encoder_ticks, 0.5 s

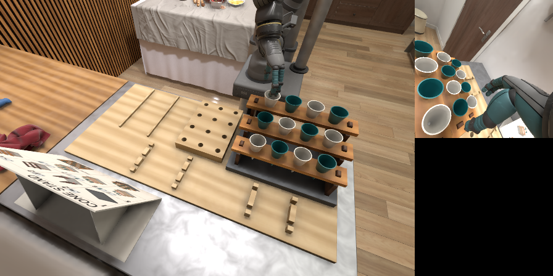R joints 64 -22 52 112 49 58 -55, 438 71 291, 0 3 -100, 88 47 1, 65, tips 13 1 105, 18 78 106, 4 78 105. Torso joints 515. Base. Camera 955 96 636, -59 -24 -77, -39 92 1
2775,1798,2641,3322,2600,2714,1424,65,13,1,105,18,78,106,4,78,105,515,0,0,2048

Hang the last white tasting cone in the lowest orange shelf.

done
